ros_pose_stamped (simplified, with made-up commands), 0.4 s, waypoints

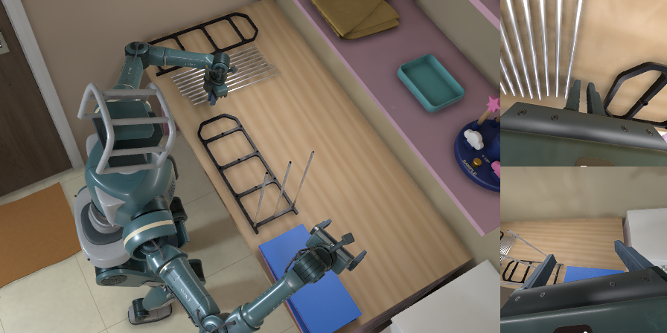R 513 -413 446, 74 36 -57, 44 -90 0, 110. L 404 399 35, -16 -3 -99, 16 -99 0, 13. Base. Camera 8 -785 1728, 23 44 -87, 94 -32 8
right_pose: {position: {x: 0.5131, y: -0.4129, z: 0.4464}, orientation: {x: -0.863, y: -0.200, z: -0.451, w: 0.103}}
right_gripper: {position: 0.1100}
left_pose: {position: {x: 0.4039, y: 0.3992, z: 0.0349}, orientation: {x: 0.993, y: 0.082, z: -0.083, w: 0.006}}
left_gripper: {position: 0.0130}
base: {forward: 0.0000, left: 0.0000, turn_left: 0.000}

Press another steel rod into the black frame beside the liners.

right_pose: {position: {x: 0.5131, y: -0.4130, z: 0.4463}, orientation: {x: -0.863, y: -0.200, z: -0.451, w: 0.103}}
left_pose: {position: {x: 0.4004, y: 0.4273, z: 0.0261}, orientation: {x: 0.993, y: 0.082, z: -0.083, w: 0.006}}
